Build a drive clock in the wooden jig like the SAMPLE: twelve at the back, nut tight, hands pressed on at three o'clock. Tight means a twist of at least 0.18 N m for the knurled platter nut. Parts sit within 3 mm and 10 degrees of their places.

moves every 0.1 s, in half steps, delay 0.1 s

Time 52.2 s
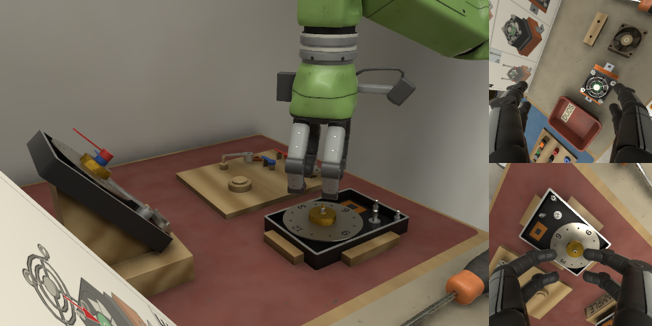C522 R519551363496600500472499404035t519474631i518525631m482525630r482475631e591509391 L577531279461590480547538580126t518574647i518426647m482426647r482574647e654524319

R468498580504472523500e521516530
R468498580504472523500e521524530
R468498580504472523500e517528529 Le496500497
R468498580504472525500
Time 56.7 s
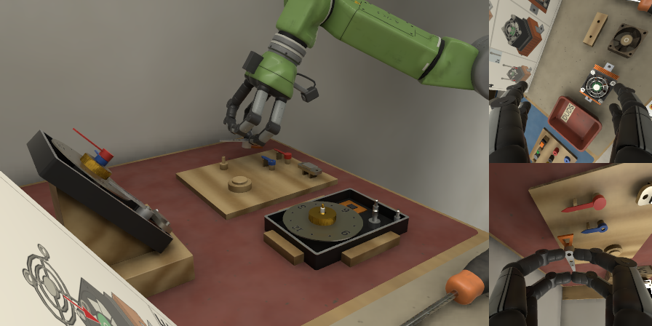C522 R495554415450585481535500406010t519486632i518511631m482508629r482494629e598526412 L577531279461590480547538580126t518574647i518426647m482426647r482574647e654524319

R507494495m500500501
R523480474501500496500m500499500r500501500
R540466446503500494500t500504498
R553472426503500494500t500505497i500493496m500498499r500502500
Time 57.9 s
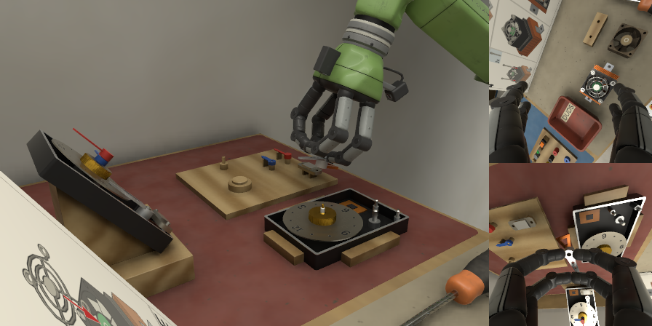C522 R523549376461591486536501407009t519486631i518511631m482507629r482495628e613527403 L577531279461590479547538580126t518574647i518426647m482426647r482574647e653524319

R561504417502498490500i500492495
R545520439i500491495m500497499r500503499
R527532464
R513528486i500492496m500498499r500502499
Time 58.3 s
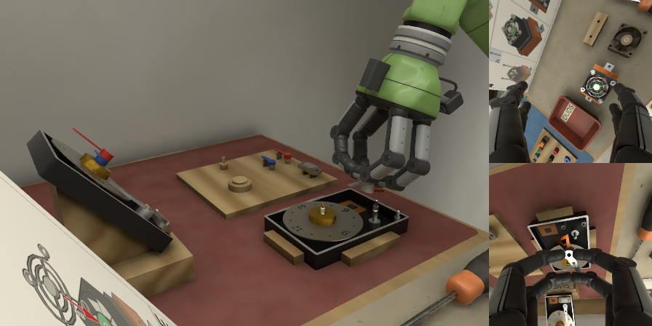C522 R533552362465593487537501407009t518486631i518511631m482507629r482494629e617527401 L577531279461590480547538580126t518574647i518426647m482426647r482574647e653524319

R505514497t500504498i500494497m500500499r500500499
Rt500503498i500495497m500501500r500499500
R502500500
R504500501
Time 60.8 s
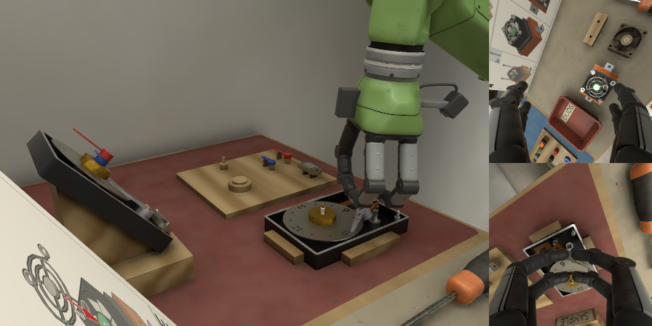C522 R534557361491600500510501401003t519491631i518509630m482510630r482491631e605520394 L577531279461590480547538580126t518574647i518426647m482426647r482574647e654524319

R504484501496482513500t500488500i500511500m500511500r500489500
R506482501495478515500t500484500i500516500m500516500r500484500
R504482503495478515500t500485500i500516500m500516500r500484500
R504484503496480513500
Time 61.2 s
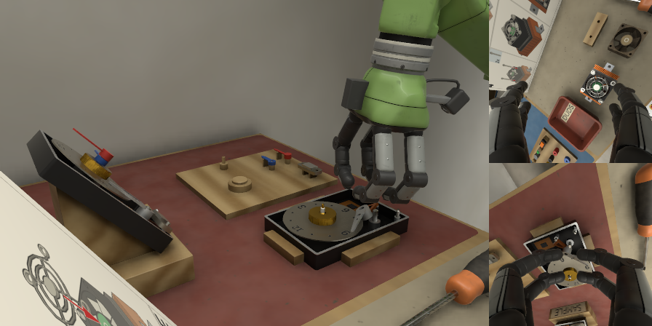C522 R534554361483599497520500402023t519480631i518519630m482519630r482481631e608522396 L577531279461590480547538580126t518574647i518426647m482426647r482574647e654524319

R504488501498486510500i500506500
R502492500499492506500
hold
R502498500500500500500
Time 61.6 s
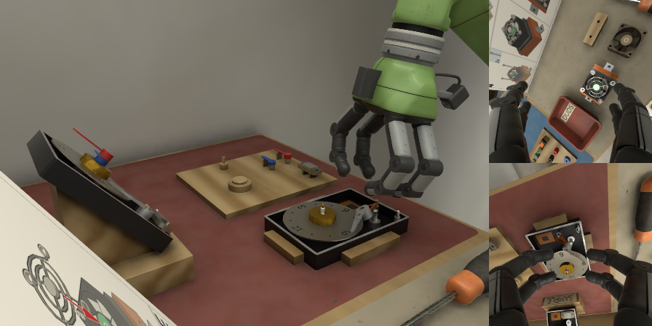C522 R534552361477597493531500405044t519470631i518530630m482530630r482470631e611524398 L577531279461590480547538580126t518574647i518426647m482426647r482574647e654524319

hold
hold
hold
hold
R497506506486502502500t500507500i500495500m500495500r500505500
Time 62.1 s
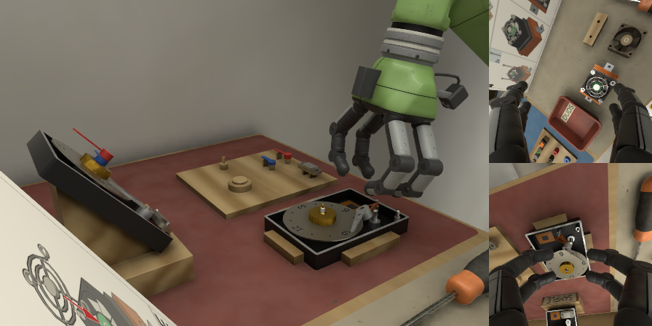C522 R534552361477597493531500405044t519470631i518530630m482530630r482470631e611524398 L577531279461590480547538580126t518574647i518426647m482426647r482574647e654524319

R492512509473502501500i500490500m500490500
R488516512467502502500i500495500m500495500r500505500e517522521
R488514510469502503500i500495500m500495500r500505500e515522519 Le500496500
R495514507479502503500i500497500m500497500r500505500
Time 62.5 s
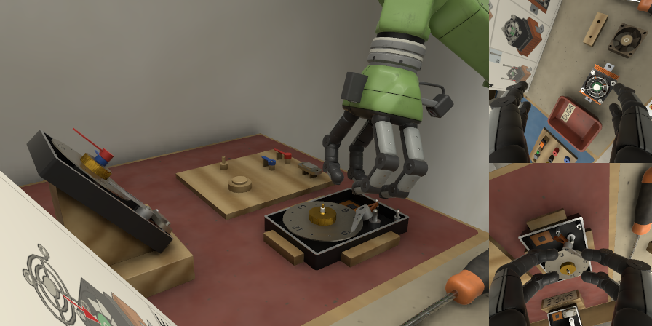C522 R532555362476594476529484406030t519477631i518523630m482523630r482475631e613527400 L577531279461590480547538580126t518574647i518426647m482426647r482574647e654524319

R499512504489502502500t500501500
Rt500503500
Rt500501499i500497499m500497499r500503499
Rt500505497i500491496m500491496r500509496
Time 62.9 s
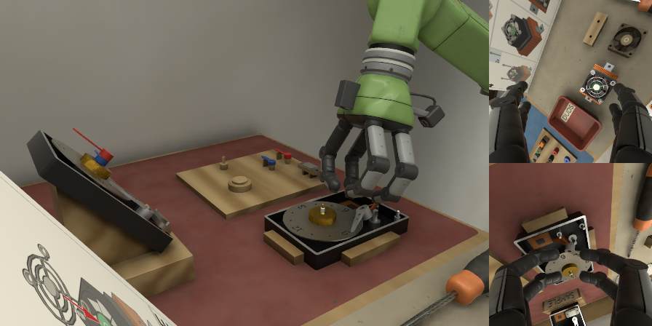C522 R531557363475592470528477407025t519479631i518520630m482521630r482479631e615530402 L577531279461590480547538580126t518574647i518426647m482426647r482574647e654524319

Rt499500500i500499500m500499500r500502500
Rt500500501i500502501m500502501r500498501
hold
Rt500500501i500503501
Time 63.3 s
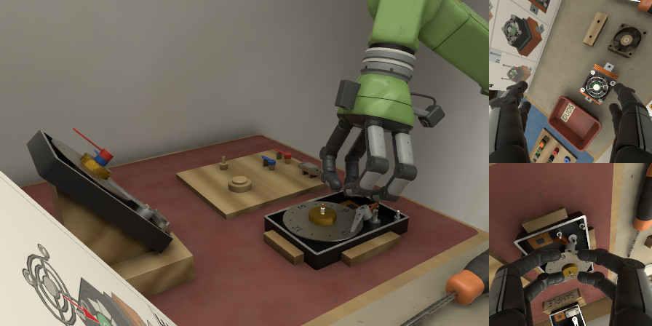C522 R531557363475592470528477407022t519480630i518518630m482518630r482482630e615530402 L577531279461590480547538580126t518574647i518426647m482426647r482574647e654524319

Rm500501501
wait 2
R502506498
R501512496
R499512496502500500500
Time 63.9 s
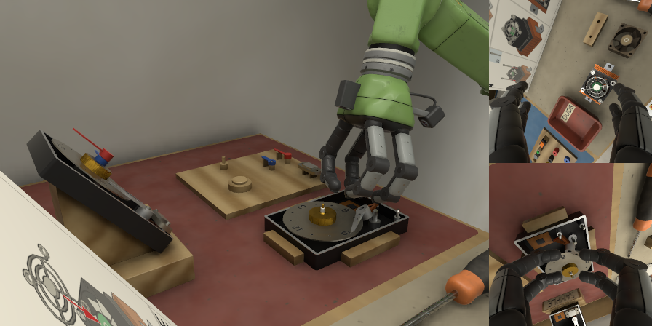C522 R531557363475592470528477407024t518480631i518520630m482520631r482480630e615530402 L577531279461590480547538580126t518574647i518426647m482426647r482574647e654524319

R498508498
R500506498
R500506498
R502504498
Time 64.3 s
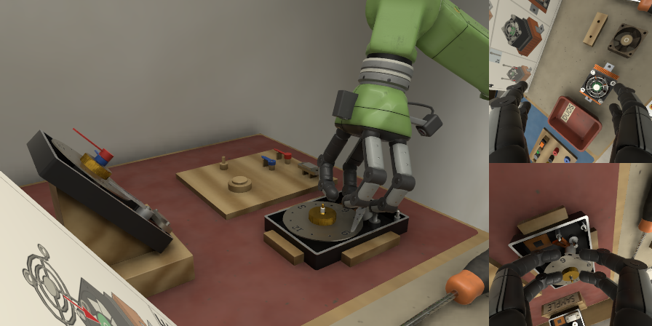C522 R530560362475592471528478407024t518480631i518520630m482520631r482480630e615531402 L577531279461590480547538580126t518574647i518426647m482426647r482574647e654524319

R502502498
hold
R502500500
hold
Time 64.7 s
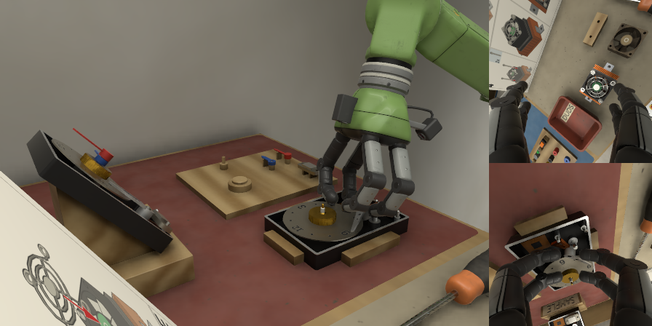C522 R530561362475592471528478407024t518480631i518520630m482520631r482480630e615531402 L577531279461590480547538580126t518574647i518426647m482426647r482574647e654524319

hold
Rt500504500i500498501m500497500r500502501
Rt500506500i500496501m500495500r500505501
Ri500495500m500495500r500505500
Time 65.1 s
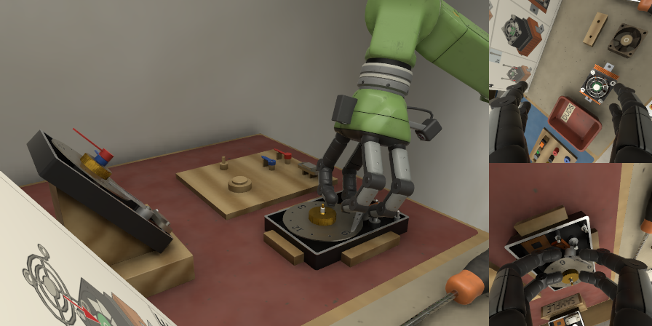C522 R530561362475592471528478407021t518482631i518519631m482519631r482481631e615531402 L577531279461590480547538580126t518574647i518426647m482426647r482574647e654524319

Rt500503500i500495500m500495500r500506500
Rt500503500i500495500m500495500r500505500
Ri500496500r500504500
Rt500499499i500499499m500499499r500501499
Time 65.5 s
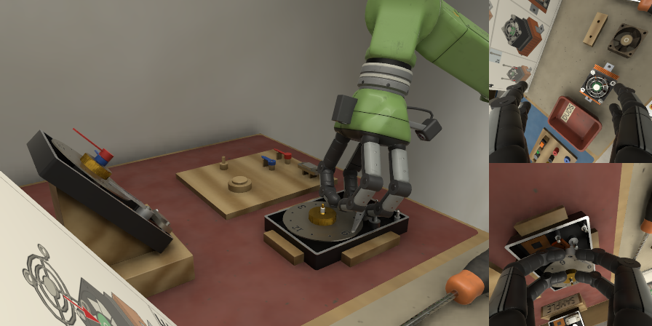C522 R530561362475592471528478407012t518487631i518514631m482513631r482487631e615531402 L577531279461590480547538580126t518574647i518426647m482426647r482574647e654524319

Rt500500498i500496497m500497498r500503498
Rt500503497i500493495m500495496r500506496
Rt500504497i500493496m500494496r500507496
Rt500505498i500492497m500494498r500506497
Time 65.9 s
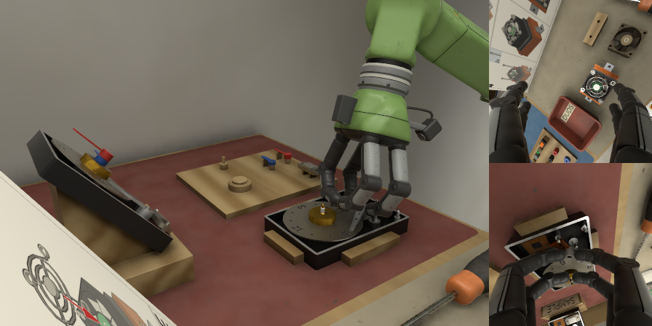C522 R530561362475592471528478407011t518486630i518513630m482509628r482492628e615531402 L577531279461590480547538580126t518574647i518426647m482426647r482574647e654524319

Ri500493498m500497500r500502500
Rt500503500i500496499m500501502r500499502
Rt500503499m500501501r500499501
Rt500502499
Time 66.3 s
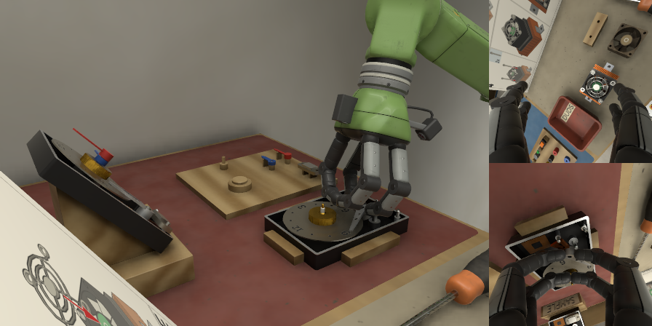C522 R530561362475592471528478407010t518487630i518513631m482507629r482493629e615531402 L577531279461590480547538580126t518574647i518426647m482426647r482574647e654524319

Rm500501500r500499500
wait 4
R502498500
R502494500
R502492500
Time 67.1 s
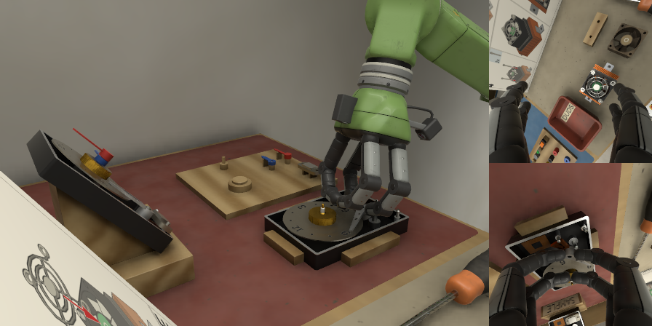C522 R530561362475592471528478407010t518486630i518513631m482508629r482492629e615531402 L577531279461590480547538580126t518574647i518426647m482426647r482574647e654524319

R502488500
R502484500
R502482500
R502480500
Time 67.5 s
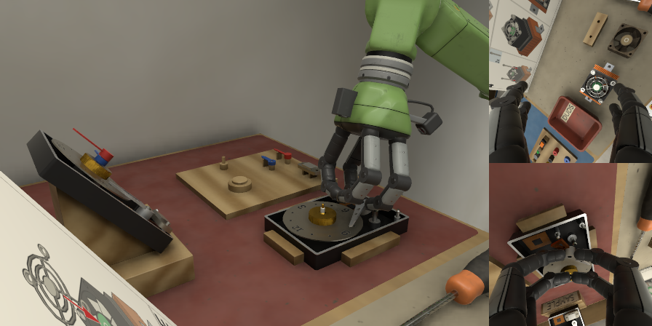C522 R530559362475592471529478407010t518486630i518513631m482508629r482492629e614531402 L577531279461590480547538580126t518574647i518426647m482426647r482574647e654524319

R502480500
R502480500
R502482500
R502484500
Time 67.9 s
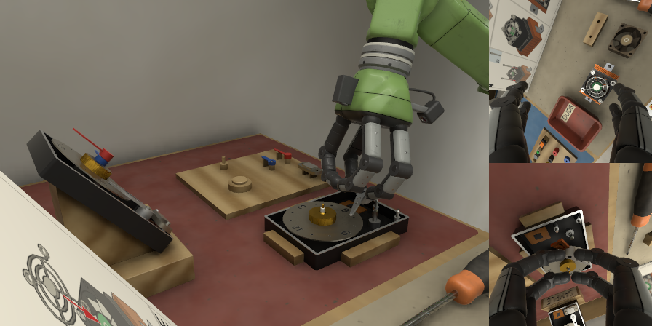C522 R530555362475592471528478407010t518486630i518513631m482508629r482492629e613529401 L577531279461590480547538580126t518574647i518426647m482426647r482574647e654524319

R504490501
R504494501
hold
hold
hold
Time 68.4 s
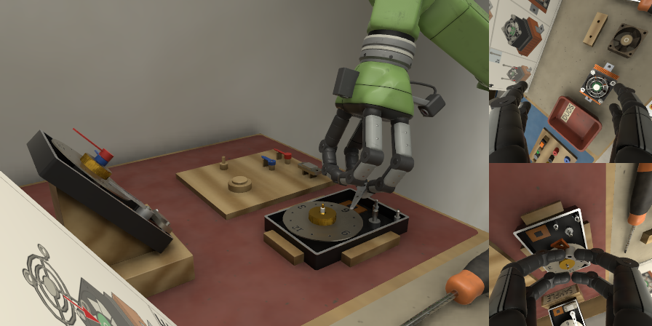C522 R530553362475592471528478407010t518486630i518513631m482508629r482492629e613529401 L577531279461590480547538580126t518574647i518426647m482426647r482574647e654524319

hold
R496490513505506515500
R487486528509510528500
R476486543511512530500
R466490555510510526500
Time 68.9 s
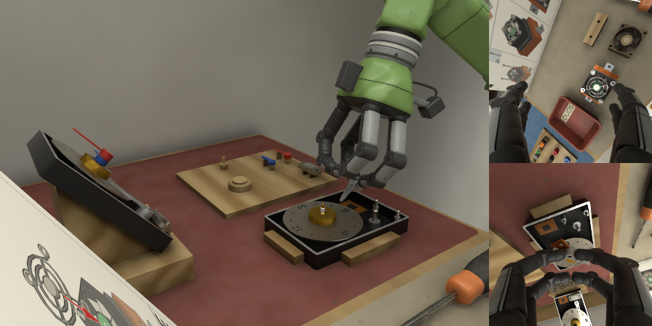C522 R527552366463589476527485405010t518486630i518513631m482509629r482492629e616530402 L577531279461590480547538580126t518574647i518426647m482426647r482574647e654524319

R457494562508510522500
R453496563508508522500
R453498563508508522500i500495497m500499499r500501499
R455500561509508520500
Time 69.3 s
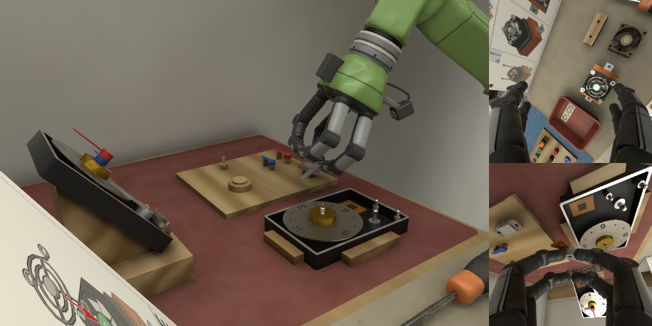C522 R517551378448584484522495403010t518486630i518513631m482508629r482492629e618533404 L577531279461590480547538580126t518574647i518426647m482426647r482574647e654524319

R463510552507508517500t500503499i500494497m500498499r500502499
R470524542505506515500t500504498i500493496m500497499r500503499
R483534526502504511500
R494538511t500506498i500492496m500497499r500503499
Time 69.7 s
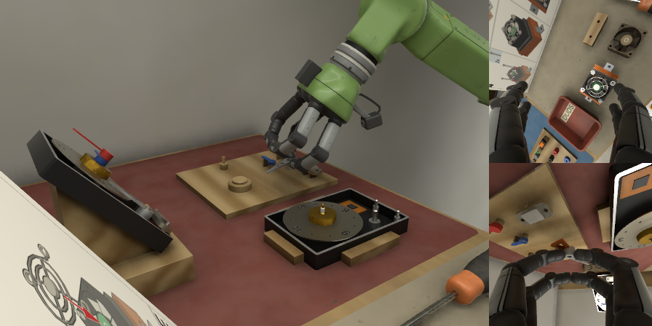C522 R509554389438578490518501402010t518486631i518512630m482507628r482493628e618535405 L577531279461590480547538580126t518574647i518426647m482426647r482574647e654524319

R502528502t500504499i500493497m500498500r500502500
R502512500t500503499i500495498m500501501r500500501
R504502501
hold
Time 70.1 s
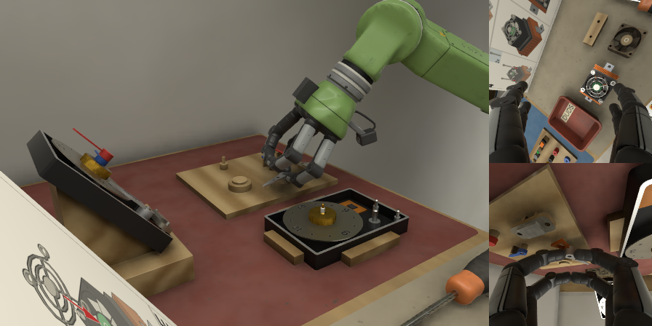C522 R509559389437577490517501401010t518486631i518512631m482507629r482493629e620537405 L577531279461590480547538580126t518574647i518426647m482426647r482574647e654524319

Rt500502499i500496498r500499500
hold
R502498500i500497499m500501501
Rr500499501
Rt500501499
R504502501502500502500
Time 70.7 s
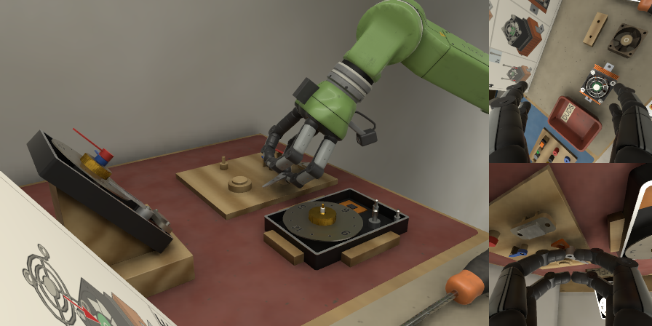C522 R509559389437577490517501401010t518487631i518512631m482508630r482492629e620537405 L577531279461590480547538580126t518574647i518426647m482426647r482574647e654524319

R504504501501500504500m500501500r500499500
R504506501501500504500i500498499
R502506500
R502506500t500502499
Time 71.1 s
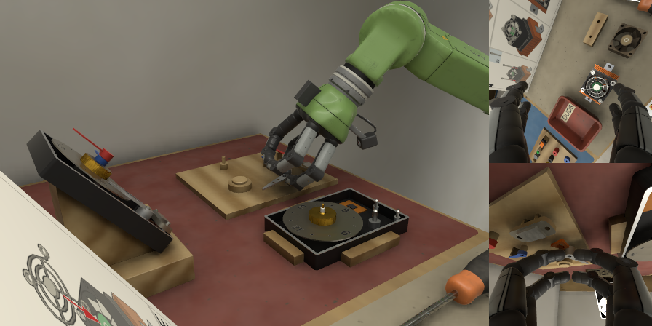C522 R509560389435576491517503402010t518486631i518512631m482509630r482491630e622537405 L577531279461590480547538580126t518574647i518426647m482426647r482574647e654524319

Rt500503498i500497498m500499499r500501499
R504500501i500496498m500498499
Rr500502499
Rt500503499i500495498
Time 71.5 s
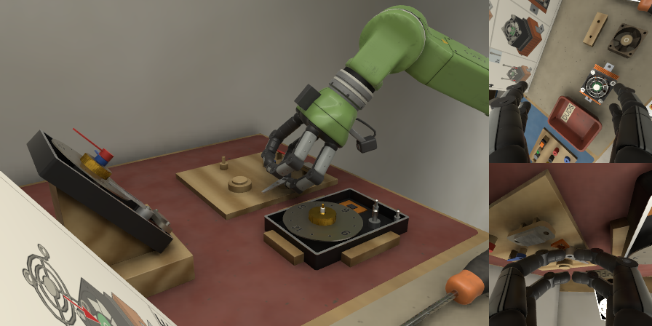C522 R509561389435576491517503402010t518486631i518512631m482509629r482492629e622538405 L577531279461590480547538580126t518574647i518426647m482426647r482574647e654524319

R502498500m500499500
Rt500502499i500496498
Rt500501499i500499499
Rt500499500i500501500m500501500r500499500
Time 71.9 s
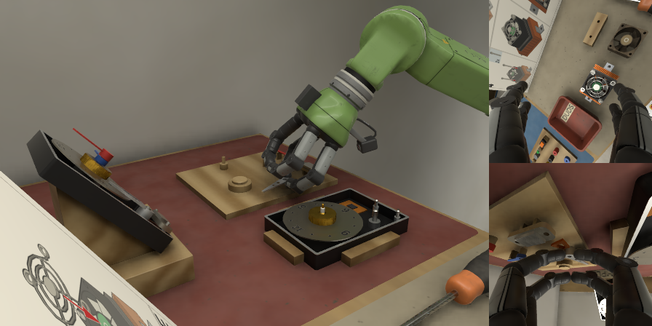C522 R509561389435576491517503402010t518486631i518512631m482508629r482493629e622538405 L577531279461590480547538580126t518574647i518426647m482426647r482574647e654524319

Rt500498500i500502500m500502500r500498500
Rt500497500i500503500m500503500r500497500
Rt500497500i500503500m500503500r500496500
Rt500495500i500506500m500508501r500492501
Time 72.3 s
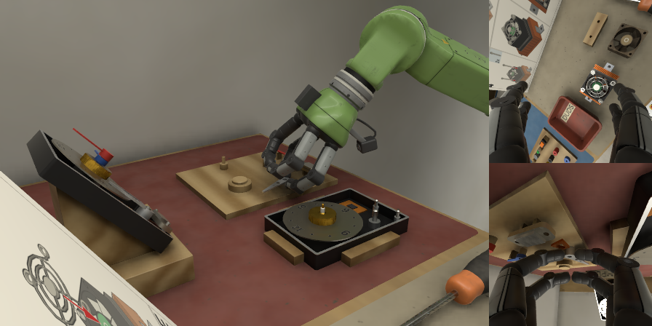C522 R509561389435576491517503402013t518485631i518514631m482509629r482491629e622538405 L577531279461590480547538580126t518574647i518426647m482426647r482574647e654524319

Rt500490501i500509500m500513501r500487501
Rt500492501r500488501
Rt500496500
Rt500500499
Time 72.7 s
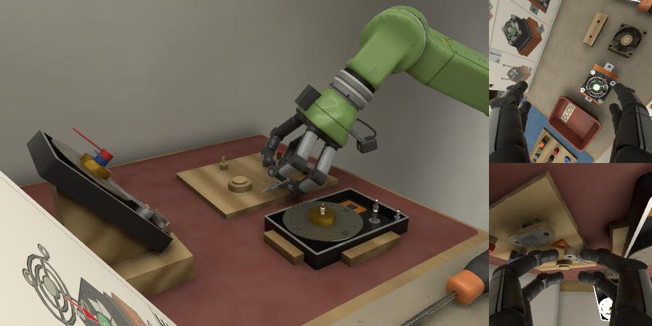C522 R509561389435576491517503402030t518476632i518522631m482520630r482480630e622538405 L577531279461590480547538580126t518574647i518426647m482426647r482574647e654524319

Rt500501499m500502500
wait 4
R502496500
hold
hold
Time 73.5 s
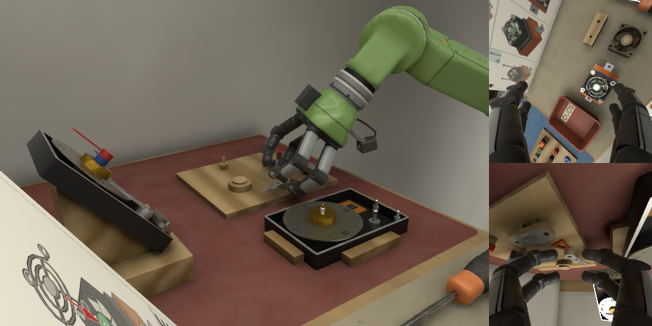C522 R509561389435576491517503402032t518476631i518524631m482524630r482476630e622538405 L577531279461590480547538580126t518574647i518426647m482426647r482574647e654524319

R502492500
R504488501
R504484501
R504484501500498500500
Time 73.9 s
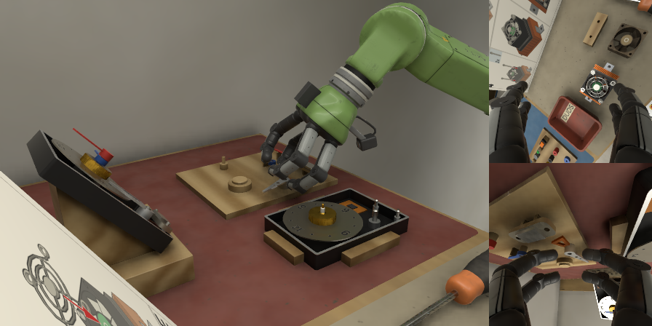C522 R509560389435576491517503402032t518476631i518524631m482524630r482476630e622537405 L577531279461590480547538580126t518574647i518426647m482426647r482574647e654524319

R502486498501484496500
R502490498503470492500
R502494498504464490500
R502496498504462490500
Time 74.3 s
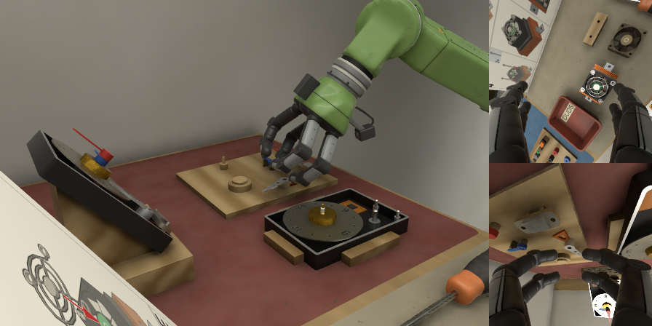C522 R509557389439577485527503404032t518476631i518524631m482524630r482476630e619536405 L577531279461590480547538580126t518574647i518426647m482426647r482574647e654524319

R503494496504462490500
R503496496504462489500
R503494496504462489500
R503494496504462490500
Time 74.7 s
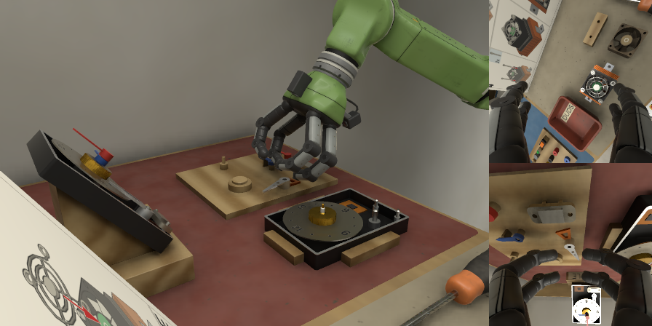C522 R509557388450582472552503415032t518476631i518524631m482524630r482476630e613534406 L577531279461590480547538580126t518574647i518426647m482426647r482574647e654524319

R502496498504462490500
R502496498504464490500
R502498498503476494500
hold
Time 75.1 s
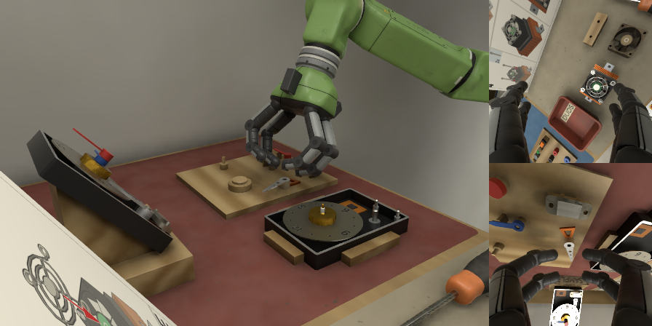C522 R510557387465586463573501432032t518476631i518524631m482524630r482476630e604530407 L577531279461590480547538580126t518574647i518426647m482426647r482574647e654524319

R504502501
hold
R504498501
hold
